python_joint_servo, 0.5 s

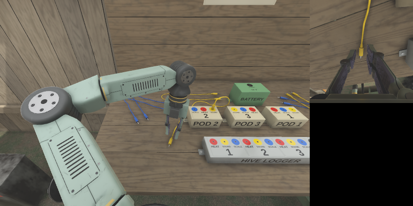R joints -49 104 80 118 65 98 -54, 592 -72 54, -17 5 -98, -30 -95 0, 26. Torso joints 612. Base. Head 0 40. Camera 241 0 501, 76 0 -64, 0 -100 0
arm.servo_j([-0.861, 1.814, 1.398, 2.060, 1.136, 1.712, -0.935])
arm.gripper.move(0.026)
torso.move(0.612)
base.move(0.000, 0.000, 0.000)
head.move(0.000, 0.700)

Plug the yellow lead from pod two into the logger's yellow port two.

arm.servo_j([-0.855, 1.773, 1.460, 2.090, 1.205, 1.676, -0.898])
